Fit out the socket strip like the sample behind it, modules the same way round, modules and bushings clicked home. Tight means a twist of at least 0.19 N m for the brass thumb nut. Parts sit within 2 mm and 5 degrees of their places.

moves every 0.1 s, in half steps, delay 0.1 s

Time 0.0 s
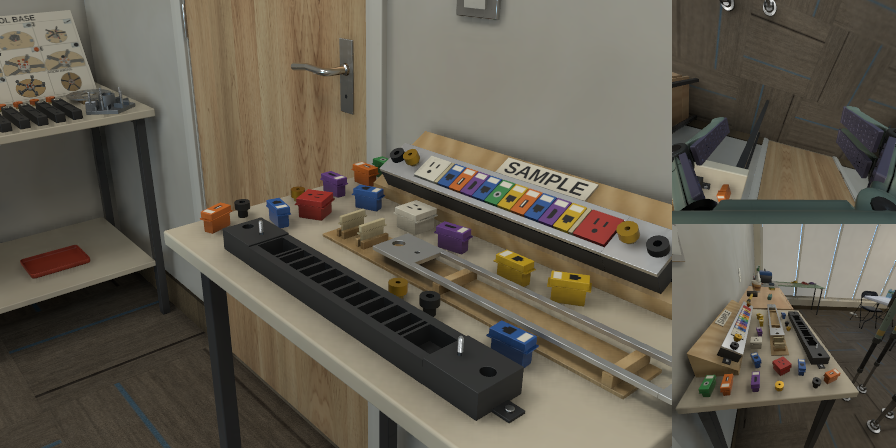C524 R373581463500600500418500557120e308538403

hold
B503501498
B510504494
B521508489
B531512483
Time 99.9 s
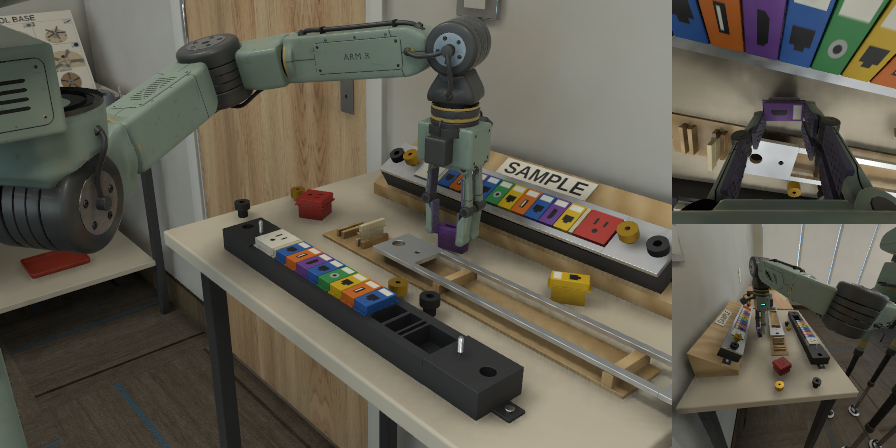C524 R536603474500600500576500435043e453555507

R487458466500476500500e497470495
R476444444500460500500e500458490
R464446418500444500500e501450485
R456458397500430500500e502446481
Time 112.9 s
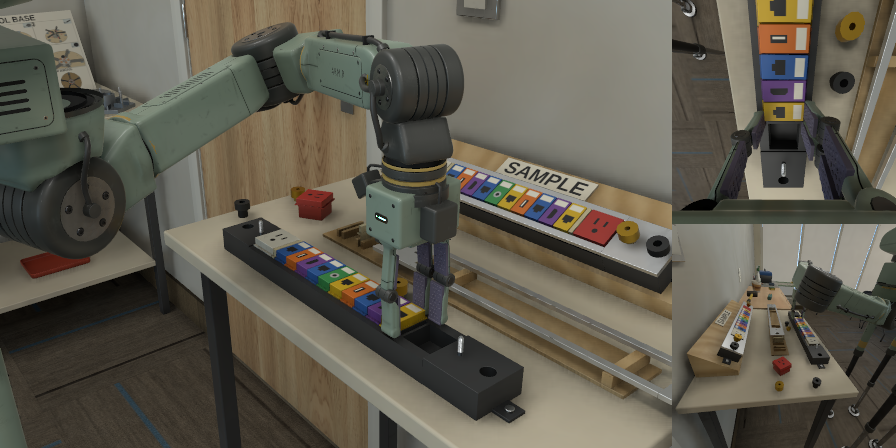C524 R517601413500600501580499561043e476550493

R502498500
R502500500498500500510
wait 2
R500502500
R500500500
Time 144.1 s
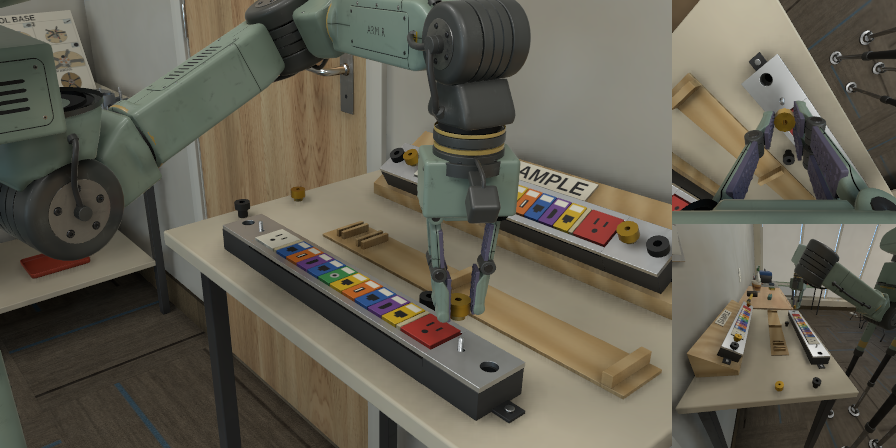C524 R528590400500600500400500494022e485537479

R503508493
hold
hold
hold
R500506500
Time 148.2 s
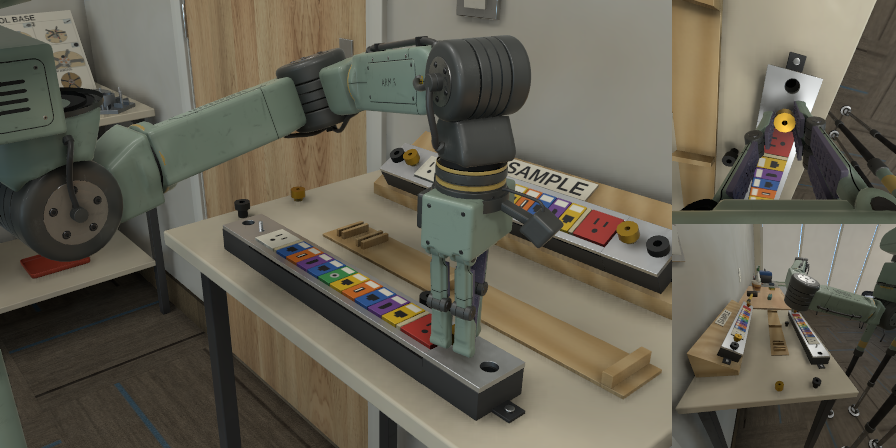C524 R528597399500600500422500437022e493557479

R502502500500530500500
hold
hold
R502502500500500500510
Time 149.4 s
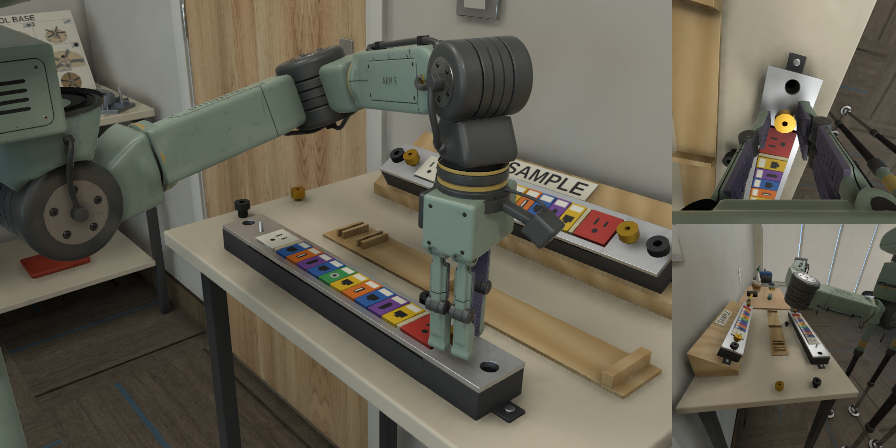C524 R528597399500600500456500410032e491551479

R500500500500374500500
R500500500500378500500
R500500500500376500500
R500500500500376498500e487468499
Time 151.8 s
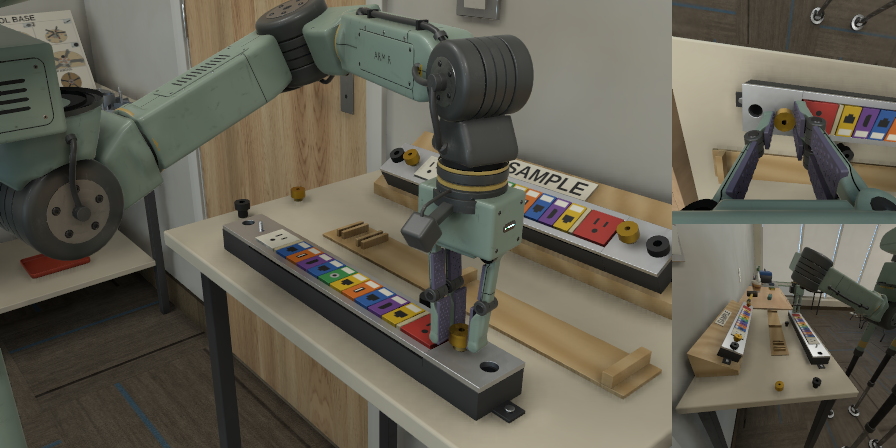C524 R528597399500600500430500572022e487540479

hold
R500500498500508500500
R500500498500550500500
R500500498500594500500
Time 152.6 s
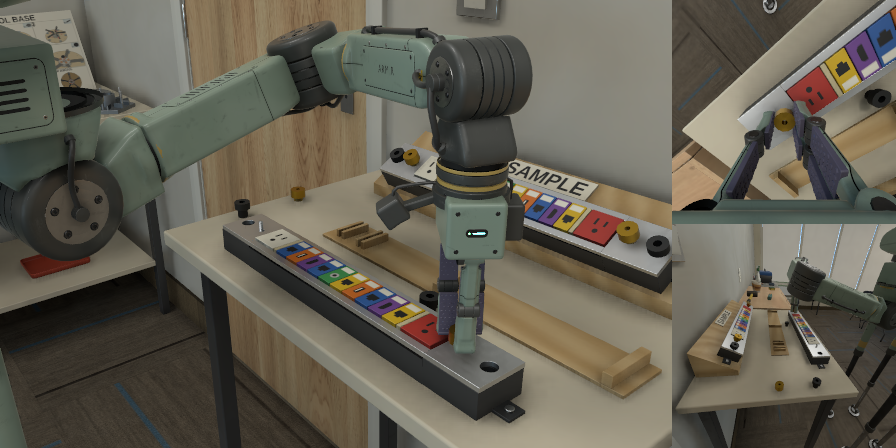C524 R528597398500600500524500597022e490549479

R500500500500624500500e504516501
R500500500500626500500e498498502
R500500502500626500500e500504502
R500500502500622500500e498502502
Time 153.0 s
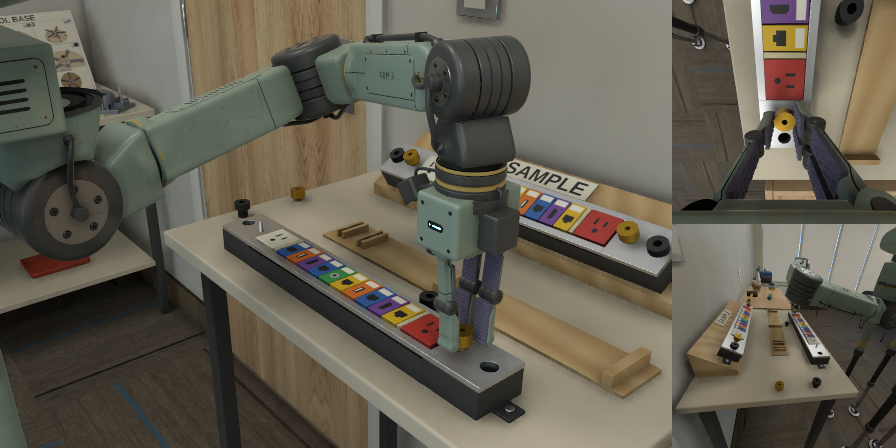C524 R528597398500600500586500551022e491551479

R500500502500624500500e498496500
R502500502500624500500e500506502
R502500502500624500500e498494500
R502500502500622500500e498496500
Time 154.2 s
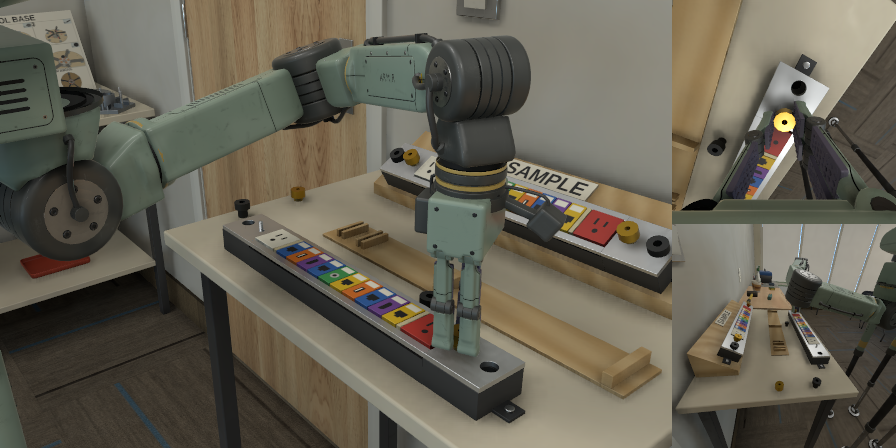C524 R528597399500600500436500423022e492554479

R504500499500574500500
R502500500500528498500
hold
hold
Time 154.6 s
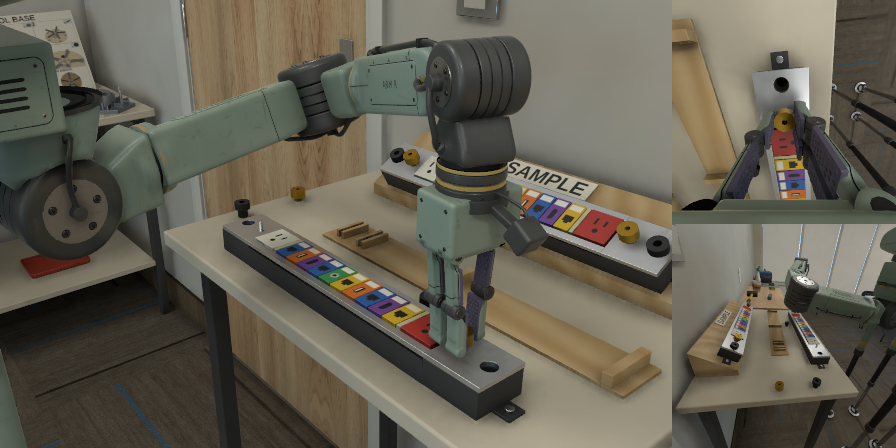C524 R528597399500600500415500448022e492557479

R502500498500498500510
hold
hold
R500500500
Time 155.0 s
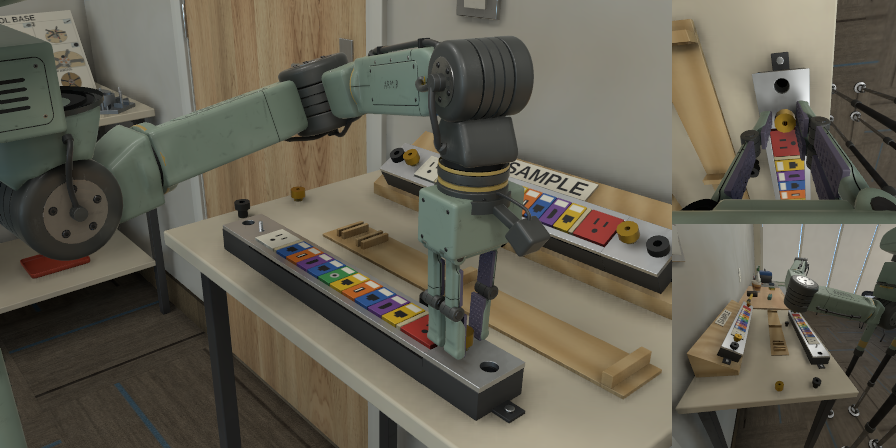C524 R528597399500600500415500448032e493557479

R500500500500492498500
R500500500500450500500e493480504
R500500500500404500500
R500500502500382500500e489468504
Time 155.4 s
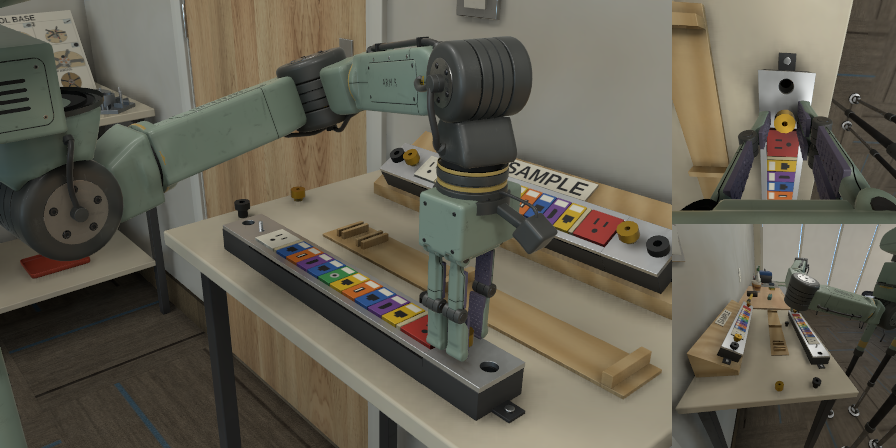C524 R528597399500600500430500429032e492556479

R498500502500378500500
R498500500500376500500e486462503
R500500500500378500500
R500498500500378500500e485458499
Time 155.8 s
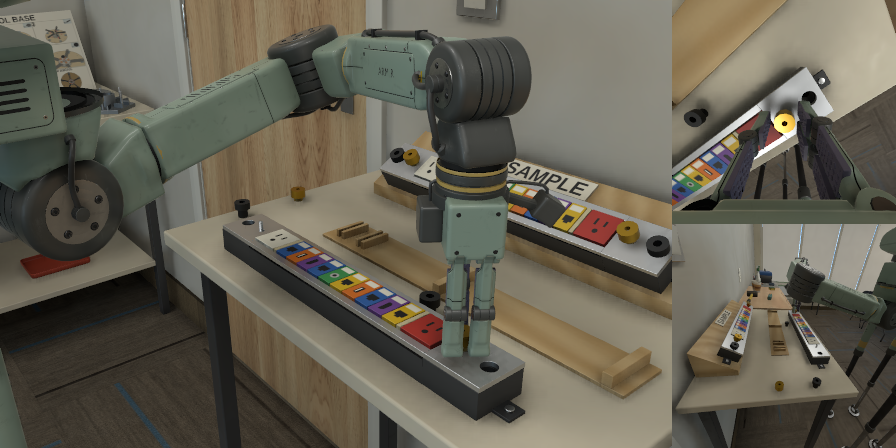C524 R528597399500600500521500402032e489547480

R500500500500374500500
R498500498500374500500
R500500498500378500500e496490501
R500500500500376500500
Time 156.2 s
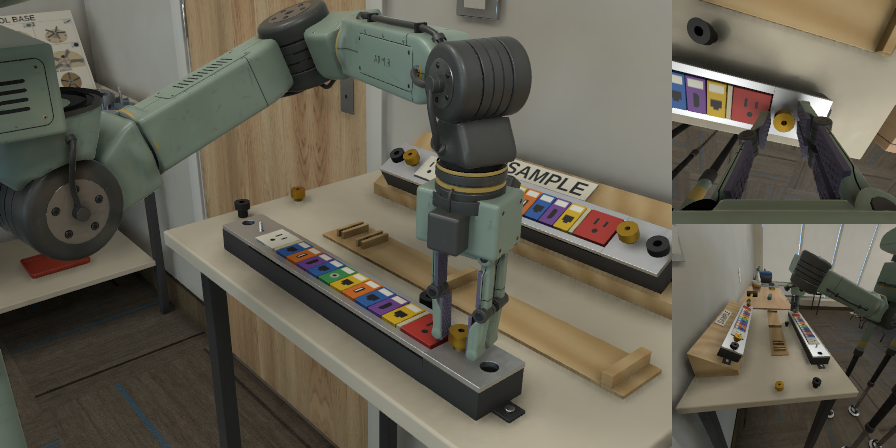C524 R528597399500600500590500456032e487541479

R500500500500376500500e500504502
R500500500500376500500
R500500498500376500500e502506502
R502498500500376500500
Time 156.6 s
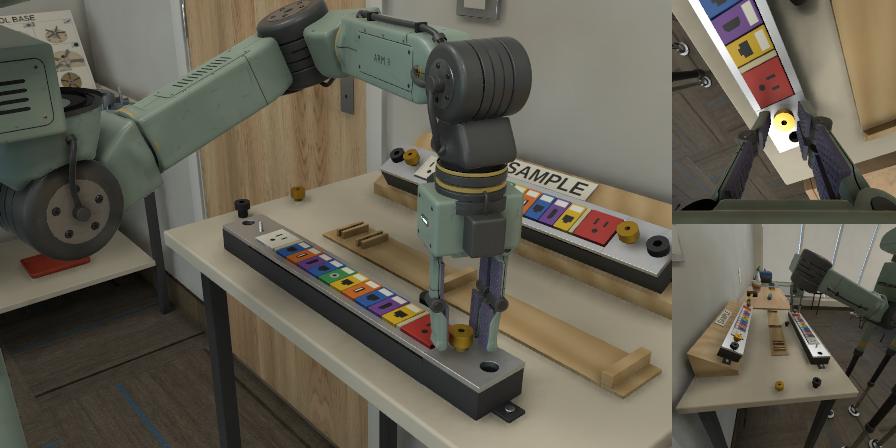C524 R528597399500600500591500542032e487541479

R500500500500376500500e502508502
R500500500500376500500
R500500500500374500500e500502500
R502500500500376500500e500500500
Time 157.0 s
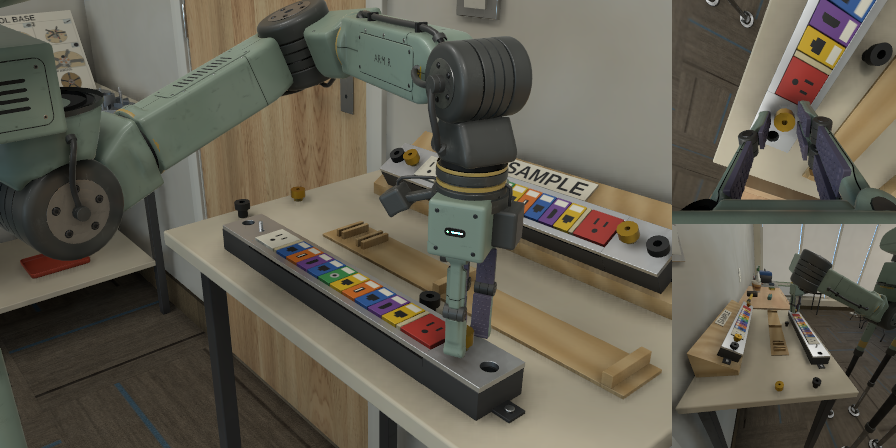C524 R528597398500600500534500594032e487541479

R502500500500374500500e502508502
R500500500500374500500e500500500
R500500500500384500480
R500500500500426500500
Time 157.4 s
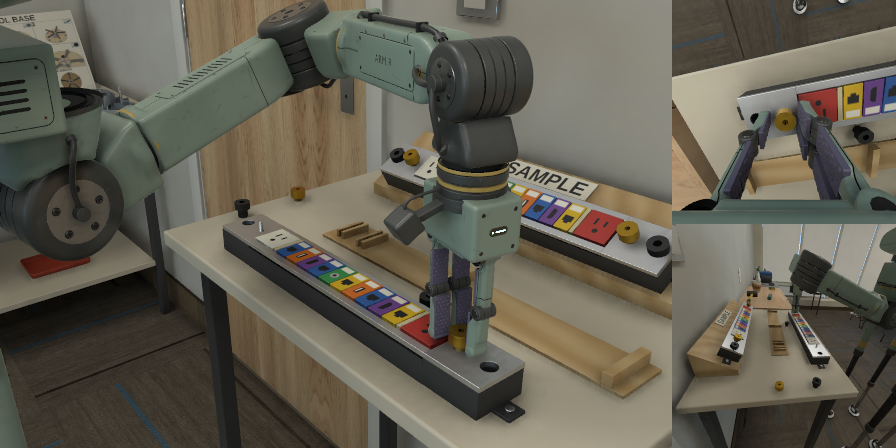C524 R528597398500600500448500585032e487541479

hold
hold
hold
hold
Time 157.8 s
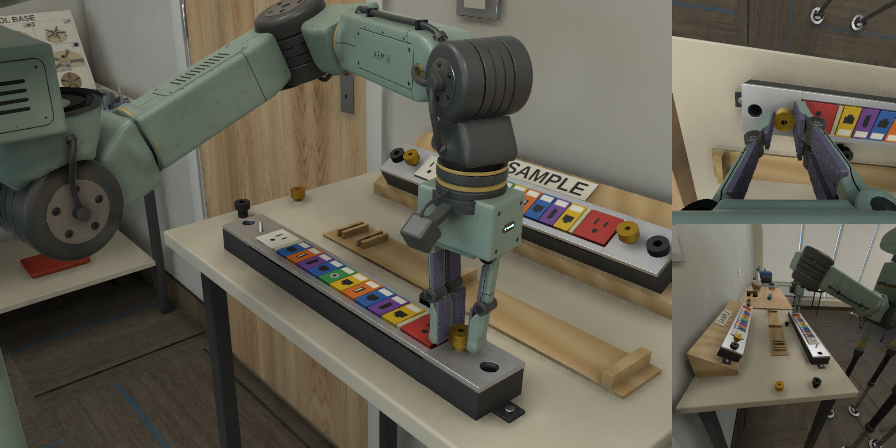C524 R528597399500600500430500572022e487539479

hold
hold
R502500498500508498500
R502500498500550498500
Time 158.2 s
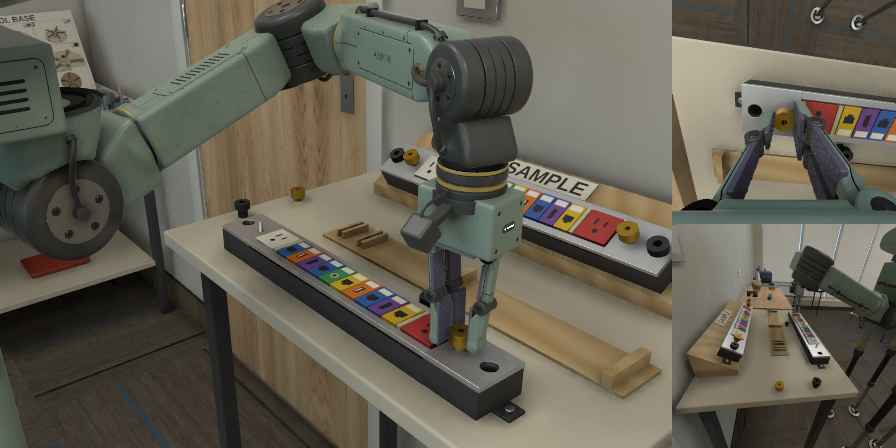C524 R528597399500600500431500573022e487539479

R502500498500596500500e513534503
R502500498500622500500
R500500498498628500500e513540503
R500500498498626500500
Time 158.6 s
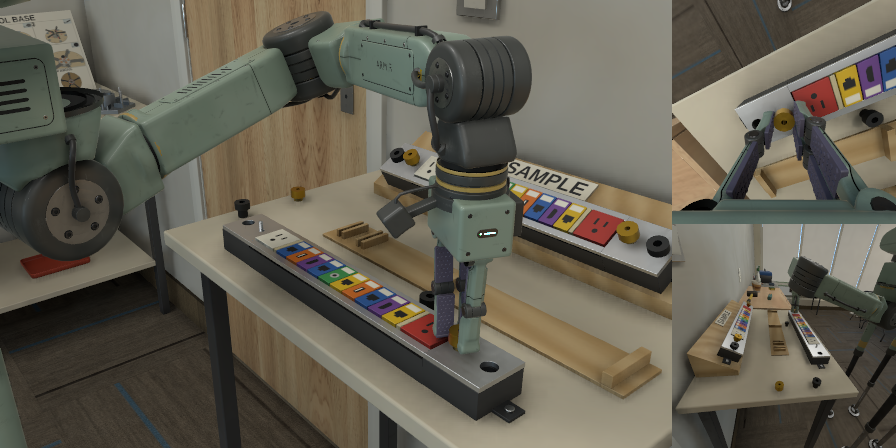C524 R528597399500600500490500600022e489545479

R500500498500624500500e512536499
R500500500500624500500
R500500500500624500500e500504502
R500500500500624500500e498494500
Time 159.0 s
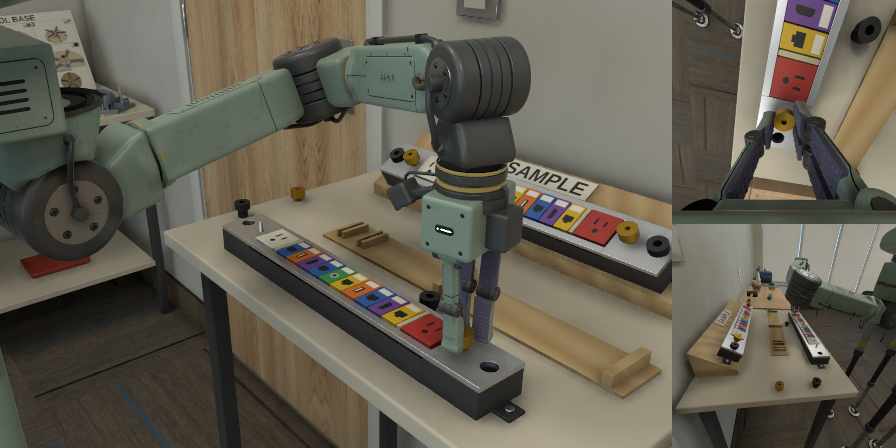C524 R528597399500600500572500569022e491553479

R500500500500624500500e502508500
R500500502500624500500e498502502
R500500502500626500500e498500502
R500500502500626500500e498496500
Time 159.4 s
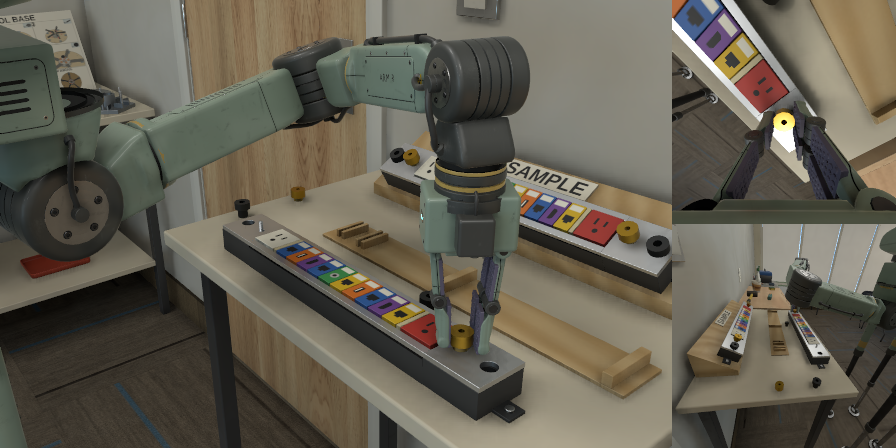C524 R528597399500600500599500487022e491553480

R502500502500622500500e498494500
R502500502500624500500e502506500
R502500502500624500500e500500500
R502500502500626500500e498496500
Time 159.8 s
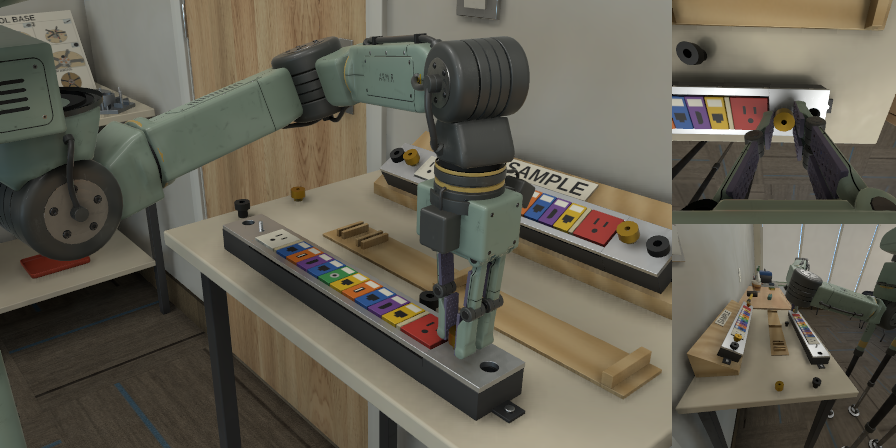C524 R528597399500600500542500409022e491553480

R504500501500624500500e502506500
R504500501500624500500e500500500
R504502501500624500500e500498500
R504502501500622498500e503508497
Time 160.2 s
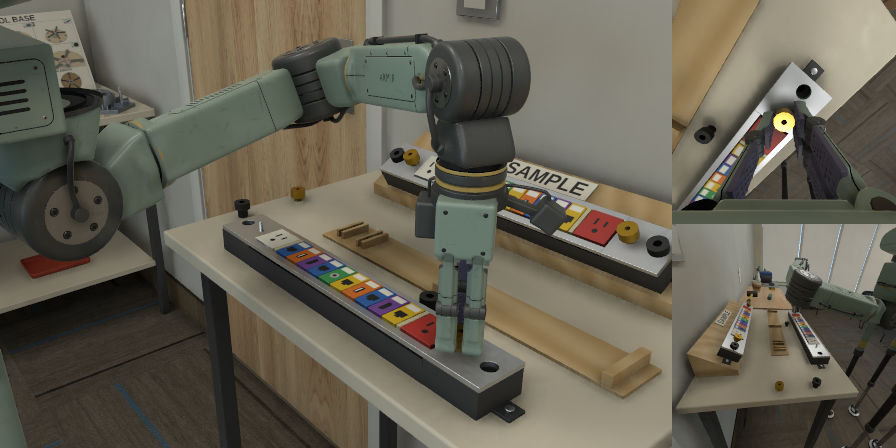C524 R528597399500600500466500406022e491553480

R504502499500616498500
R504502499500576498500
R504500499500530498500
hold
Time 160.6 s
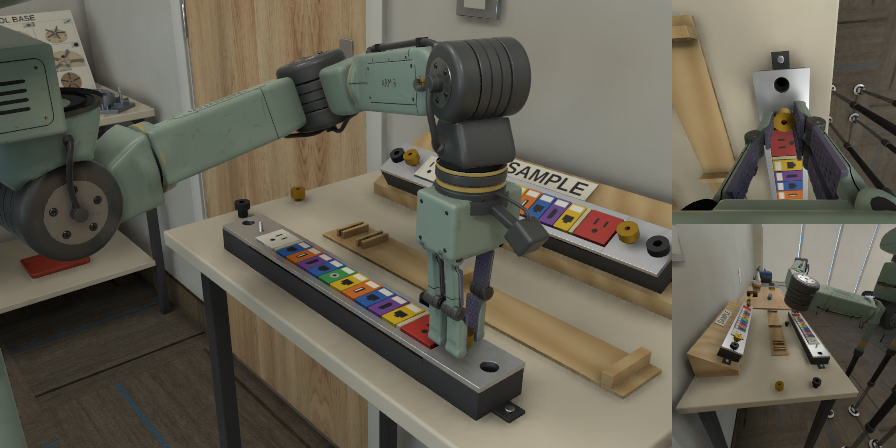C524 R528597399500600500415500447022e492556479

hold
R504500499500500498510
hold
hold
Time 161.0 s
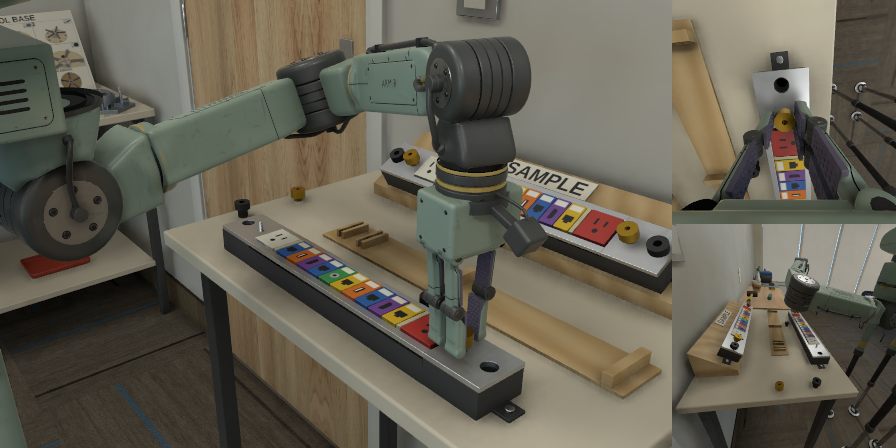C524 R528597399500600500414500448027e492556479

R500502500500498500500
R500500500500490500500
R500500500500450500500e495484503
R500500500500406500500e490466502
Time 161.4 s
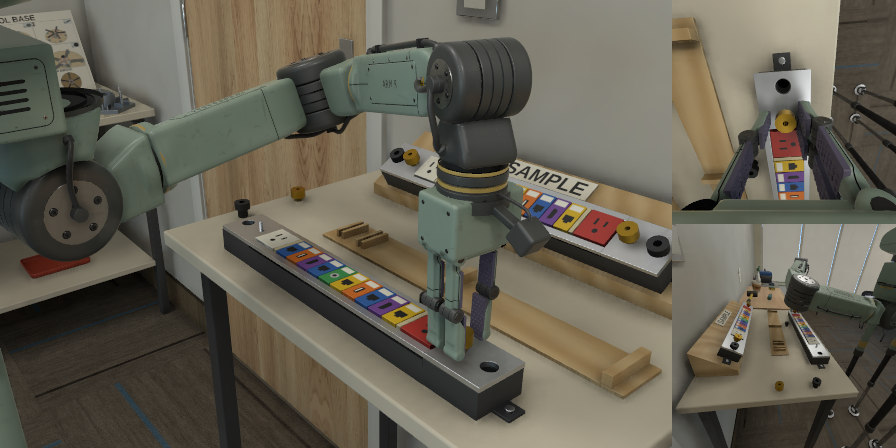C524 R528597399500600500422500437032e492555479

R498500500500380500500
R498500500500378500500e488466502
R498500500500376500500
R500498500500376500500e486462501
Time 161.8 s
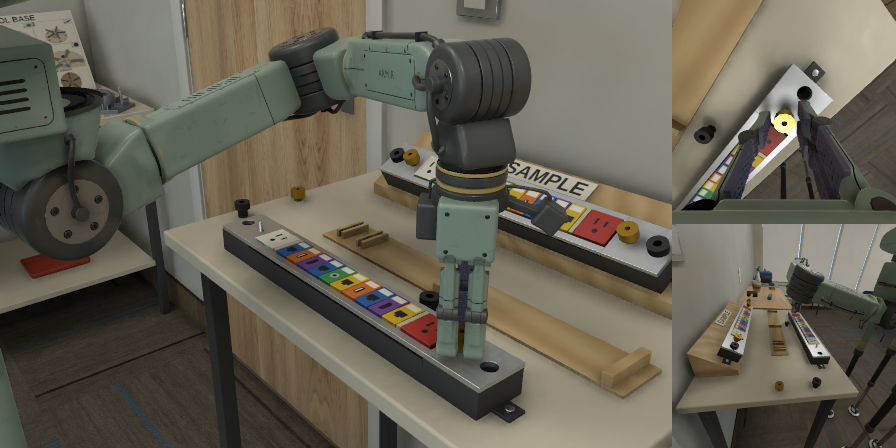C524 R528597399500600500500500400032e490548480

R500500500498378500500e485460499
R500500500500374500500
R500500500500378500500e494484499
R500500500500376500500
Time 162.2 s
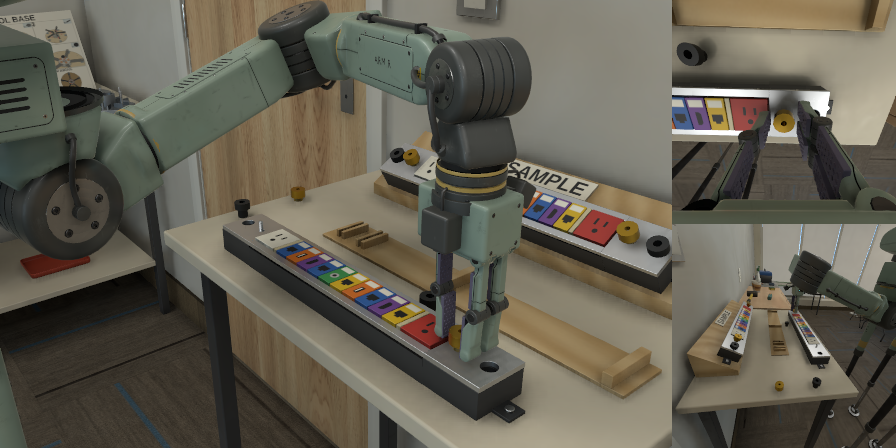C524 R528597399500600500578500438032e487541479

R500500500500378500500e500504502
R500498498500374500500
R500500498500378500500e500502502
R500500500500378500500e500500500
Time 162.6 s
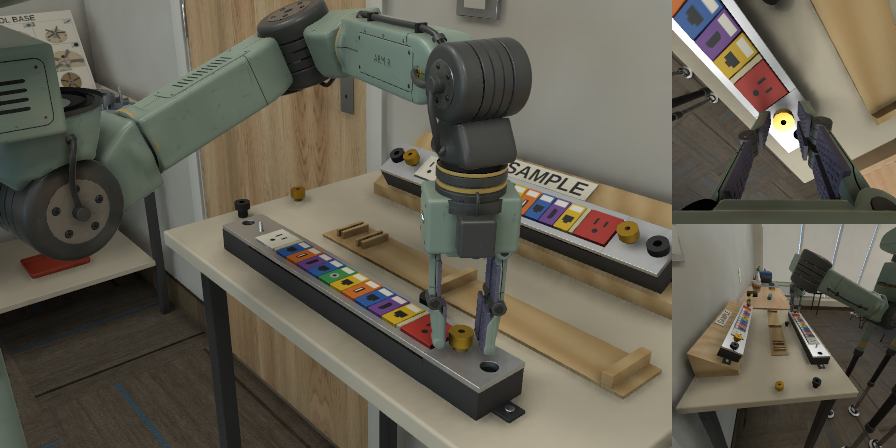C524 R528597399500600500599500511032e487541479

R500500500500376500500e502506502
R500500500500374500500e502504500
R502500500500376500500
R502500500500376500500e500502500
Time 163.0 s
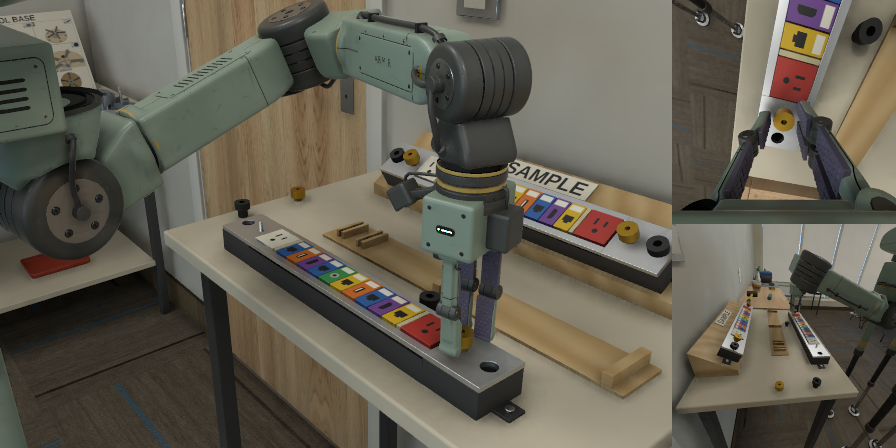C524 R528597398500600500554500584032e487541479

R500500500500374500500
R500500500500376500500e502506502
R500498500500378500500
R500500500500384500480e502508502
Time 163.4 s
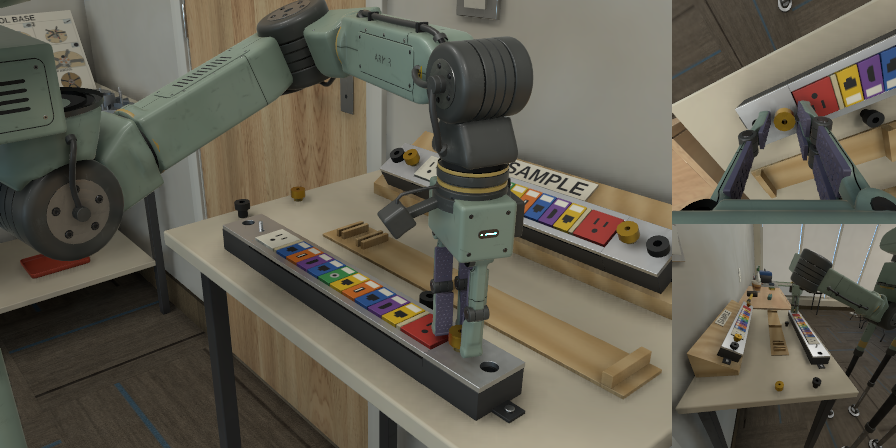C524 R528597399500600500469500595032e487540479

R500502500500424500500e505516503
R502502500500472500500
hold
hold
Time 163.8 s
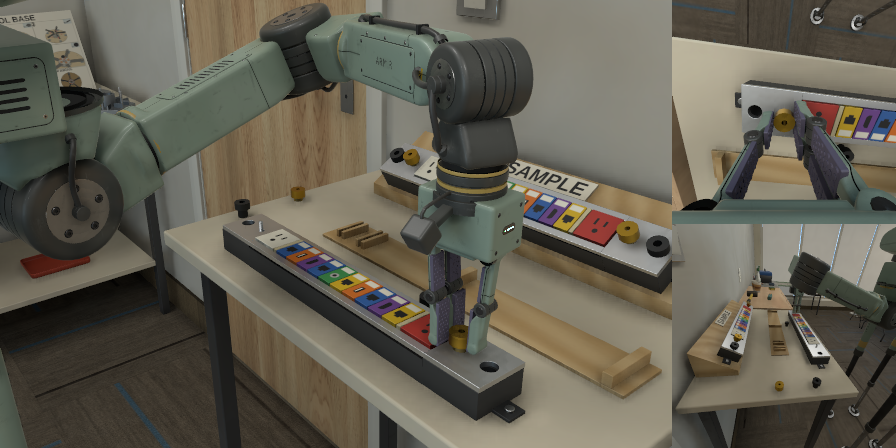C524 R528597399500600500430499571023e488542479

R502500500
hold
hold
R502500500500510498500
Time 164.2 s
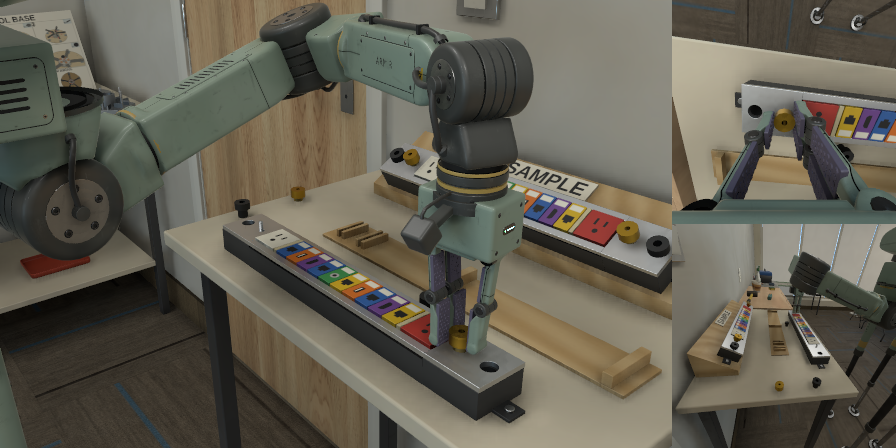C524 R528597399500600500430499571022e488542479

R502500500500550498500
R502500500500596498500
R502500500500618500500e513538501
R502500500500624500500
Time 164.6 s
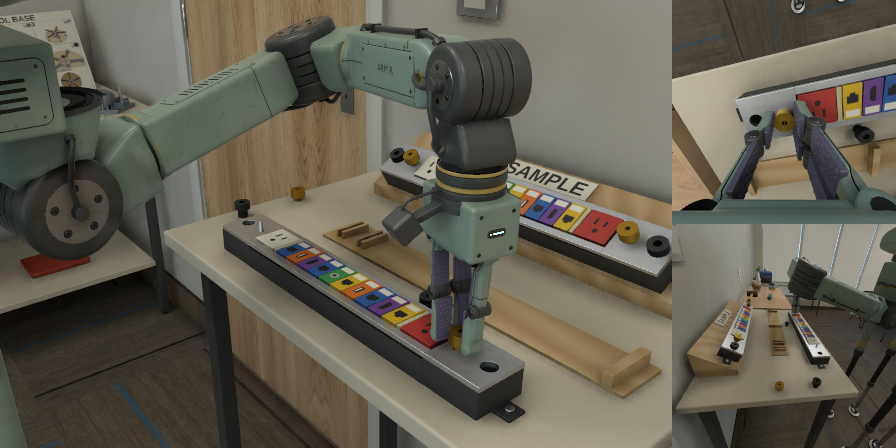C524 R528597399500600501468499595022e489546479

R502500500500626500500e510534500
R502500500500628500500e506522501
R502500500500626500500e498498502
R502500500500626500500e500500500
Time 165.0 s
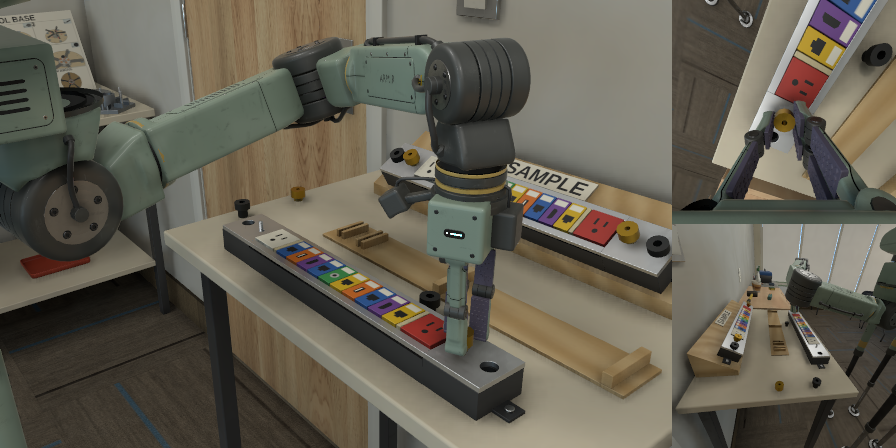C524 R528598399500600500563500577022e491552479

R502500500500626500500e498500502
R502500502500626500500e498496500
R502500502500624500500
R502500502500624500500e498496500
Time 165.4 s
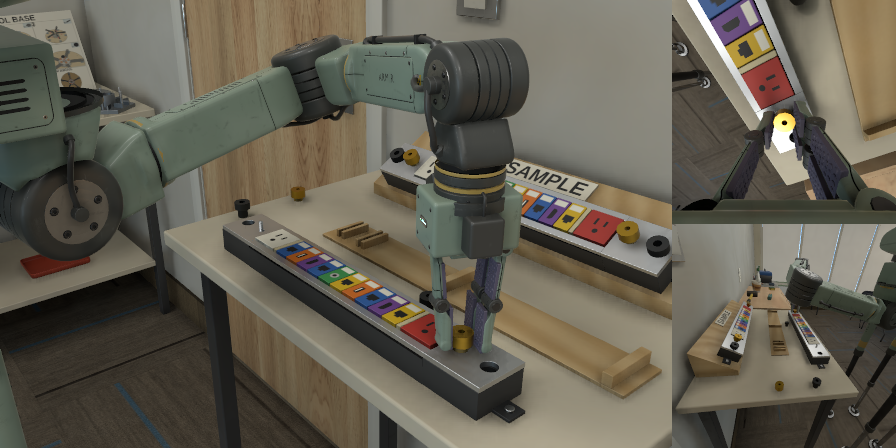C524 R528598399500600500599500511022e491552480

R502500502500628500500e498494500
R502500502500624500500e502506500
R502500502500626500500e500500500
R504500501500624500500e500494498
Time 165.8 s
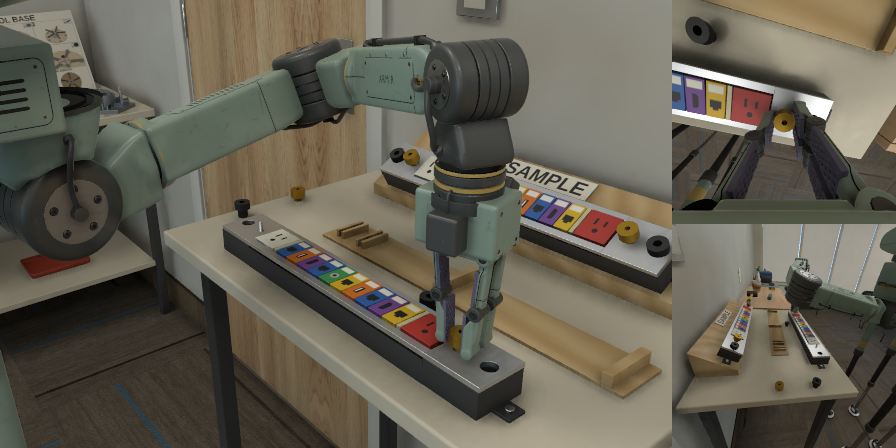C524 R528598399500600500562500421022e491553480

R504500501500626500500e503506497
R504500501500626500500e500494498
R504500499500628500500e502498498
R504500499500626498500
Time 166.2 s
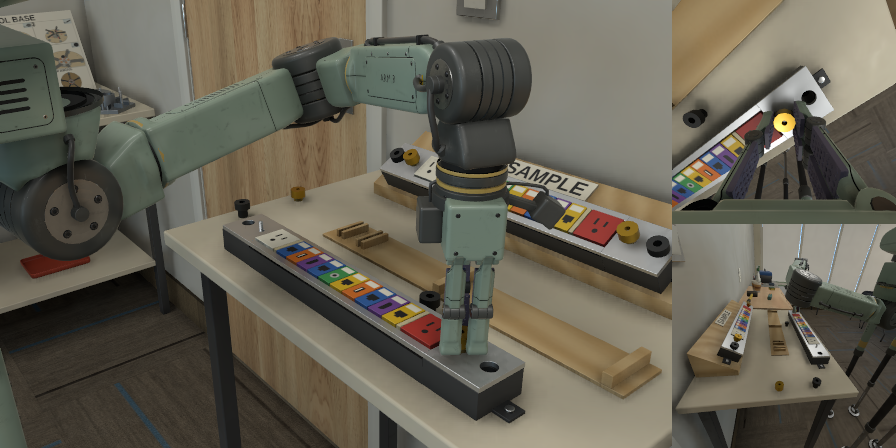C524 R528598399499600500488500401022e491553480

R504500499500626498500e509528496
R504500499500618498500
R504500499500574498500
R504500499500532498500
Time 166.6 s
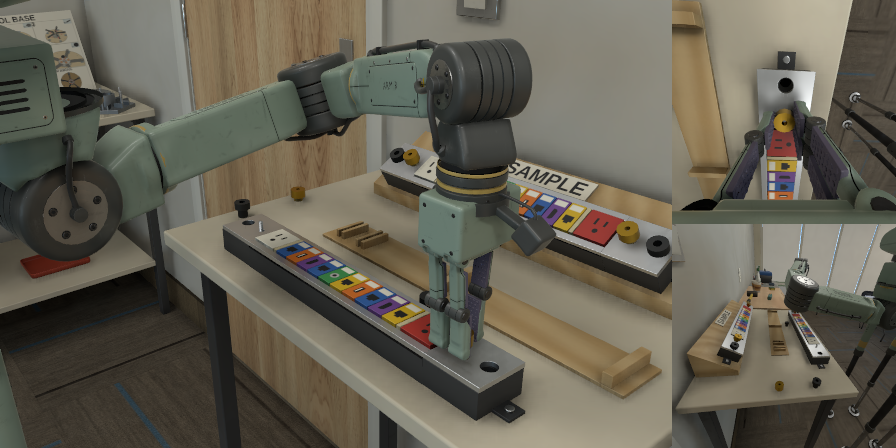C524 R528598399500600500418500443022e492557479

hold
hold
R502500500500500498510
hold
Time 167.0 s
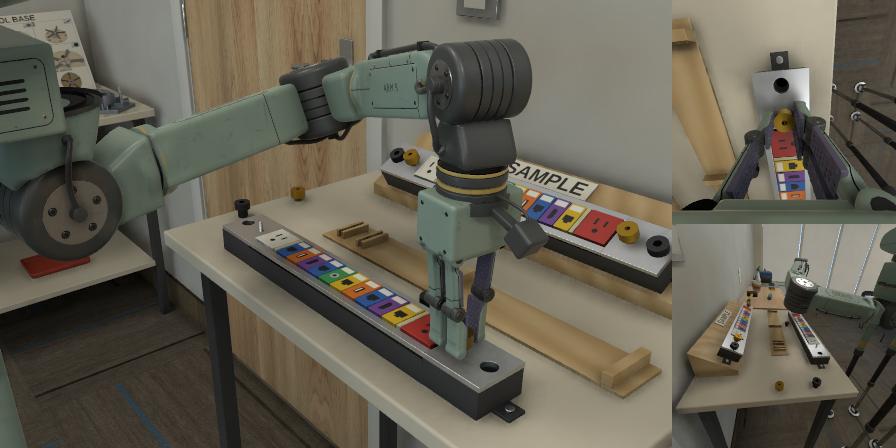C524 R528598399500600500415500448022e493558479

hold
hold
R500500500500492500500
R500500500500450500500e495482503
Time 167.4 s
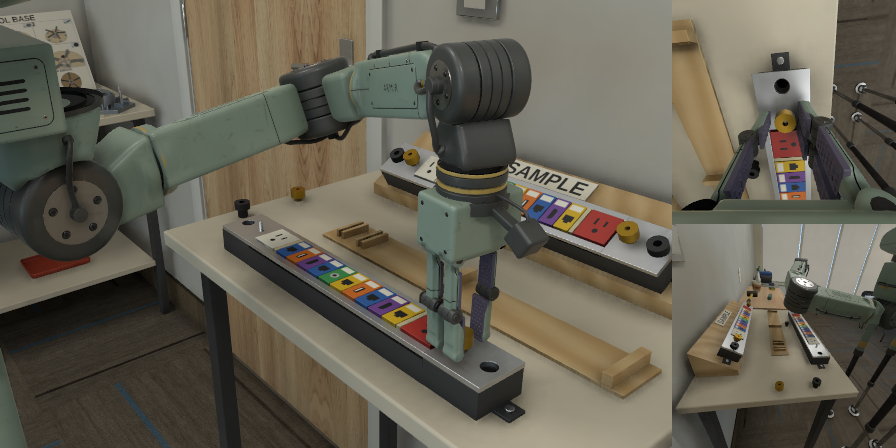C524 R528598399500600500416500446032e493558479

R500498500500404500500
R500498500500382500500e491470504
R500500500500378500500e489466504
R500500502500374500500
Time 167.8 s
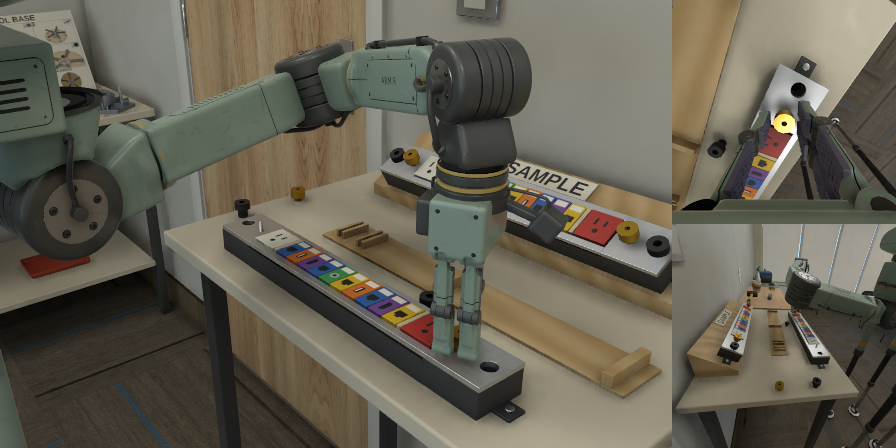C524 R528598399500600500466500406032e492554479

R498500500500374500500e486464503
R498500500500376500500
R500498500500376500500e485460499
R500500498498378500500
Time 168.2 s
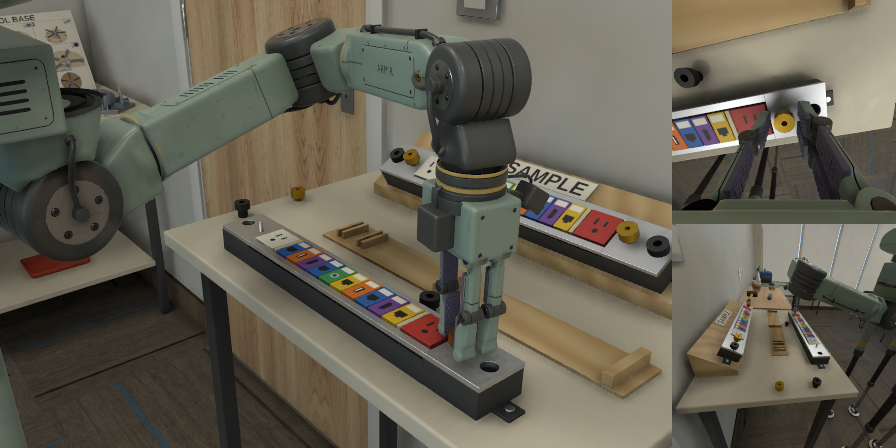C524 R528598399500600501562500422032e488545479

R500500498498378500500
R500500500500374500500e496488499
R500500500500376500500e498494500
R500500500500376500500e502504500
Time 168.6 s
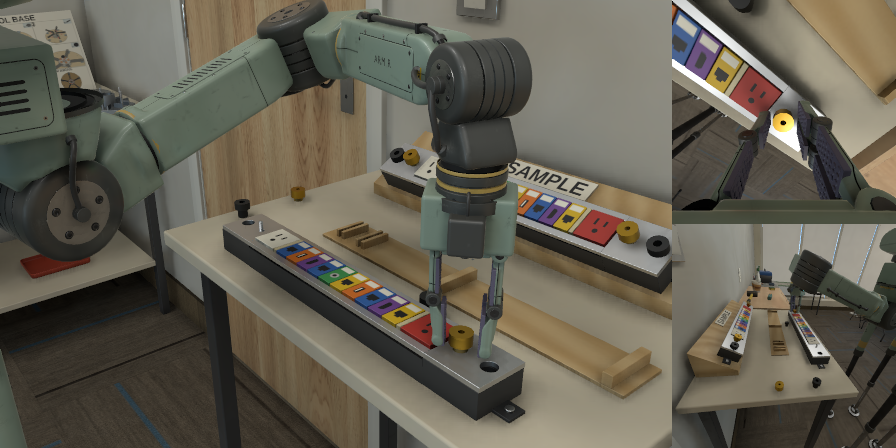C524 R528598399500600500600500499032e487541479

R500500500500374500500
R500500498500374500500e502504500
R500498500500376500500
R500500500500376500500e502504500
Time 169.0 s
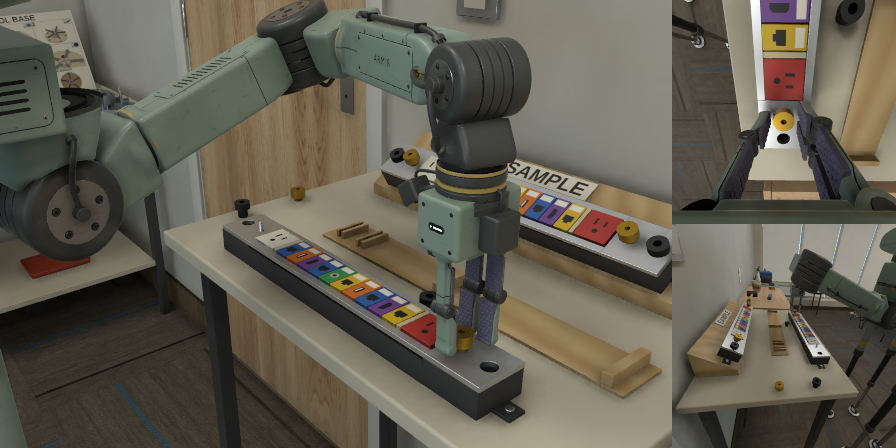C524 R528598398500600500563500578032e487541479

R502500500500376500500
R502500498500378500500e504506499
R500500500500376500500
R500502500500378500500e500502502
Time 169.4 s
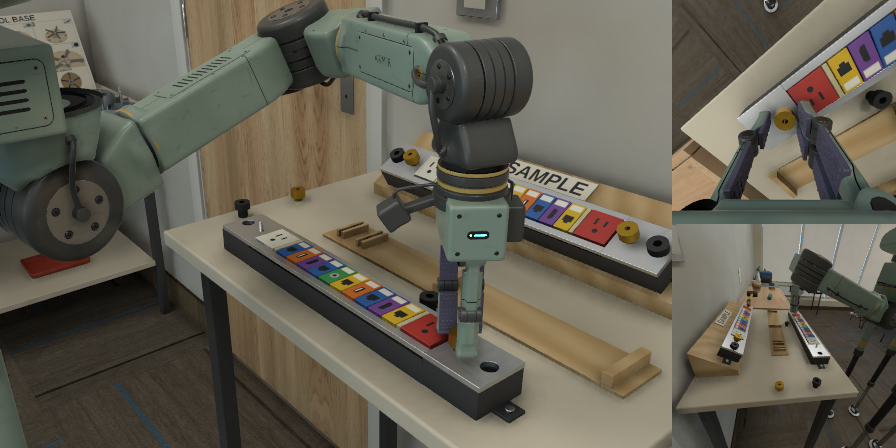C524 R528598398500600500479500598032e487540479

R500500502500384500480e500504502
R502500500498426500500
R500500502500470500500
R500500500
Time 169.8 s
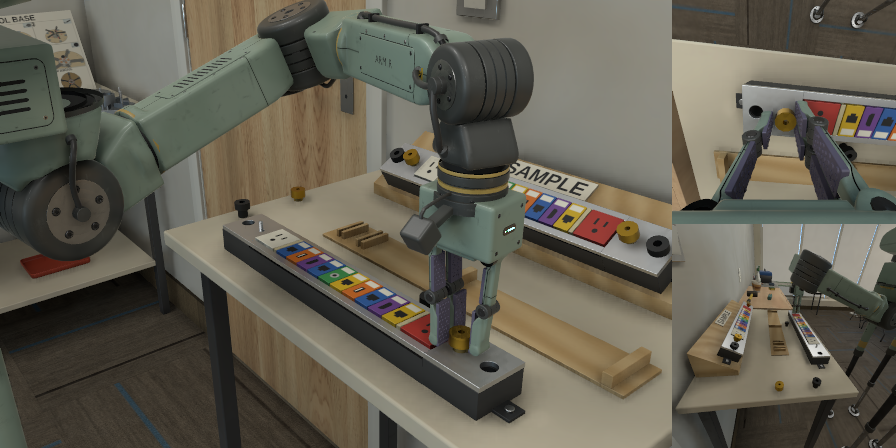C524 R528598399500600500431500572024e487541479

hold
hold
hold
hold
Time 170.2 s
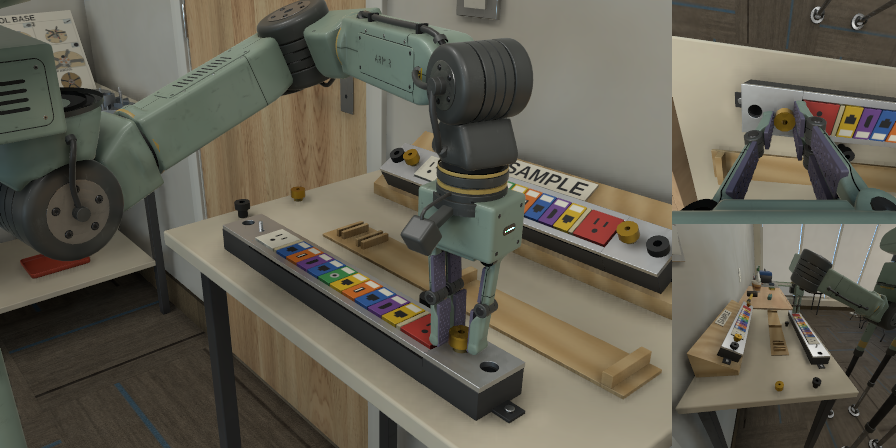C524 R528598399500600500430500572022e487541479

R502498498500508500500
R502498498500550500500
R500498498500596500500
R500500498500620500500e513538503
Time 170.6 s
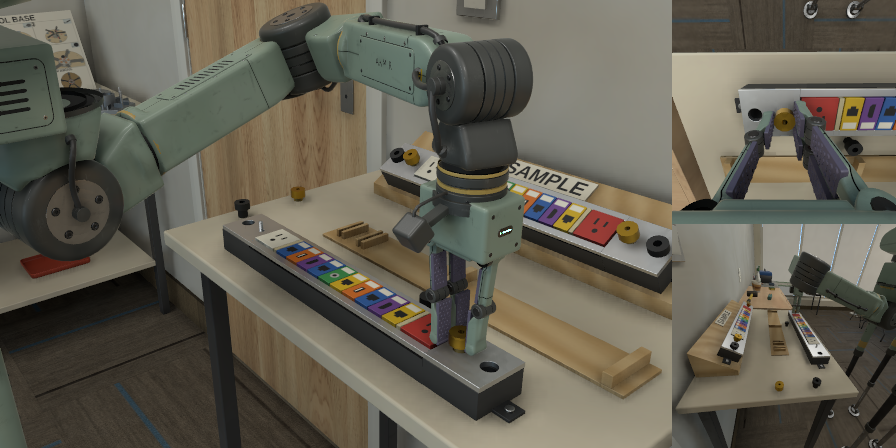C524 R528598399500600500449500586022e488542479

R500500498500624500500
R500500500500624500500
R500500500500624500500e510534500
R500500500500624500500e504512499
